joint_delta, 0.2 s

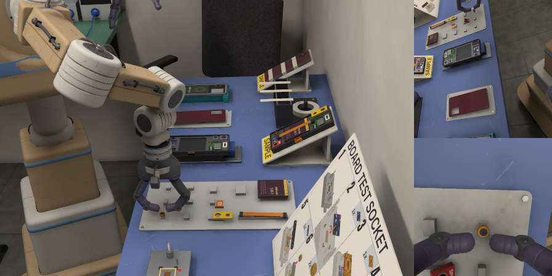R joints 75 85 -109 121 -64 -19 -33, 189 -473 20, -5 -5 -100, -91 41 3, 12, tips 0 -15 129, 0 13 130. L joints 73 39 -46 125 -76 18 144, 297 65 302, -10 -74 -67, -83 43 -35, 126, tips 0 75 146, 0 -74 147. Torso joints 584. Base. Camera -22 -1456 800, 27 81 -51, 93 -35 -6

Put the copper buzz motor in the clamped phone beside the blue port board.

R488522494487544520459501t500500501i500501501 B500500500
